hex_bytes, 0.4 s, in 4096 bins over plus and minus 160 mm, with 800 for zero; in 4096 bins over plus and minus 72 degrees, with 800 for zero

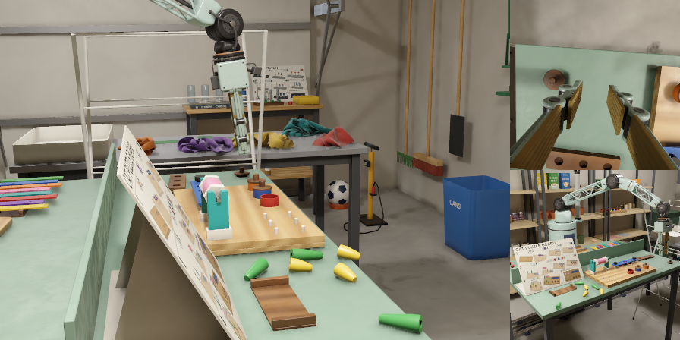R -42 280 1727, 13 99 1, 12 -1 -99, 44. Base. Camera 396, 0 20 98, 100 2 0

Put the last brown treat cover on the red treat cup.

7D441D86580F80579BC04800800800
